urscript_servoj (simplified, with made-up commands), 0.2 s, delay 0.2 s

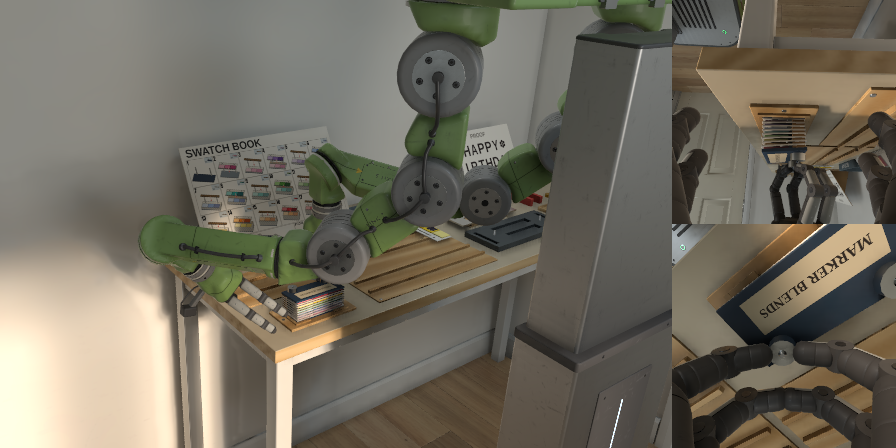R joints -43 17 19 65 133 124 122, 450 124 51, 6 -4 -100, 54 84 0, 13, tips 17 -15 130, 18 14 130, -18 5 129, -18 -5 129. L joints 42 1 34 56 144 163 -104, 409 311 60, 2 -71 -70, 100 3 0, 126, tips 18 72 147, 18 -72 147, -18 -71 147, -18 71 147. Torso joints 773. Base. Camera -591 863 711, 74 -55 -39, -58 -82 4
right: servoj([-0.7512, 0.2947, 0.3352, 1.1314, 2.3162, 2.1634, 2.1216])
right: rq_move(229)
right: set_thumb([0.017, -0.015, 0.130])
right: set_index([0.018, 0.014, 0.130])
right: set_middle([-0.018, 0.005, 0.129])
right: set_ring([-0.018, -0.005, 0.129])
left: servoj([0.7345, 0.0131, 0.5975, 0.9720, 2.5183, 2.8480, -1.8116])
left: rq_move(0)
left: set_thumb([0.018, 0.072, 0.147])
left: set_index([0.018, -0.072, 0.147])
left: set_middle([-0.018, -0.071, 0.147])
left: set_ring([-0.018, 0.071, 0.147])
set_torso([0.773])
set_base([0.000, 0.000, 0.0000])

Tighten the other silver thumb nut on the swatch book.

right: servoj([-0.7504, 0.2994, 0.3256, 1.1356, 2.3060, 2.1799, 2.2312])
right: rq_move(255)
right: set_thumb([0.018, 0.001, 0.120])
right: set_index([0.018, -0.009, 0.115])
right: set_middle([-0.018, -0.015, 0.114])
right: set_ring([-0.018, 0.015, 0.115])
set_base([0.000, 0.000, -0.0001])
